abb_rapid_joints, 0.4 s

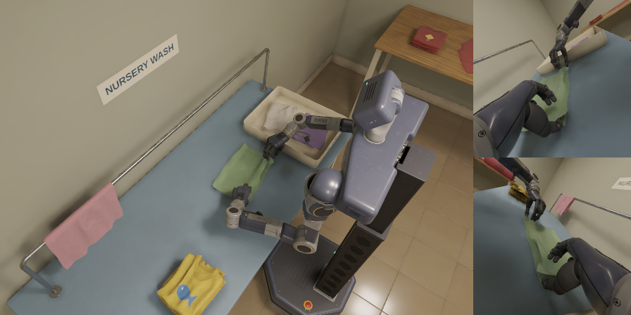R joints 77 41 -99 74 111 -56 -89, 439 -162 834, 9 42 -90, 38 82 42, 40, tips 15 19 124, 24 74 125, 7 75 125, -10 41 66, -22 39 60. L joints 35 2 -18 84 -117 86 93, 407 112 835, 9 -42 -90, -38 83 -42, 40, tips 15 -19 124, 24 -74 125, 7 -74 125, -10 -40 64, -22 -40 58. Torso joints 655. Base. Camera 3 851 2218, 33 -52 -79, -82 -57 3
T_ROB_R: MoveAbsJ [77.0,40.9,-99.4,74.1,111.2,-56.4,-88.8], vmax, fine, tool0;
T_ROB_R: g_MoveTo 39.9;
T_ROB_R: Set_thumb [15.0,19.4,124.5];
T_ROB_R: Set_index [23.7,73.8,125.3];
T_ROB_R: Set_middle [6.5,74.7,125.3];
T_ROB_R: Set_ring [-10.0,40.8,65.7];
T_ROB_R: Set_little [-21.5,39.0,59.7];
T_ROB_L: MoveAbsJ [34.8,2.3,-17.8,83.7,-116.9,85.8,93.0], vmax, fine, tool0;
T_ROB_L: g_MoveTo 39.7;
T_ROB_L: Set_thumb [14.9,-19.4,124.5];
T_ROB_L: Set_index [23.6,-73.9,125.2];
T_ROB_L: Set_middle [6.5,-74.4,125.1];
T_ROB_L: Set_ring [-9.8,-40.1,64.3];
T_ROB_L: Set_little [-21.7,-39.6,58.2];
Set_torso [655.1];
Set_base [0.0,0.0,0.0];

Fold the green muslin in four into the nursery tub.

T_ROB_R: MoveAbsJ [76.8,40.9,-99.3,73.9,111.2,-56.4,-88.9], vmax, fine, tool0;
T_ROB_R: g_MoveTo 39.2;
T_ROB_R: Set_thumb [15.0,19.6,124.5];
T_ROB_R: Set_index [23.9,74.6,125.8];
T_ROB_R: Set_middle [6.5,73.7,125.3];
T_ROB_R: Set_ring [-10.1,40.7,65.2];
T_ROB_R: Set_little [-21.3,39.0,60.0];
T_ROB_L: MoveAbsJ [34.7,2.8,-17.8,83.1,-116.8,85.6,92.9], vmax, fine, tool0;
T_ROB_L: g_MoveTo 39.6;
T_ROB_L: Set_thumb [14.9,-18.9,124.0];
T_ROB_L: Set_index [23.9,-73.9,125.1];
T_ROB_L: Set_middle [6.5,-74.5,124.8];
T_ROB_L: Set_ring [-9.8,-40.2,66.0];
T_ROB_L: Set_little [-21.5,-39.6,59.3];
Set_base [-0.1,0.0,0.0];
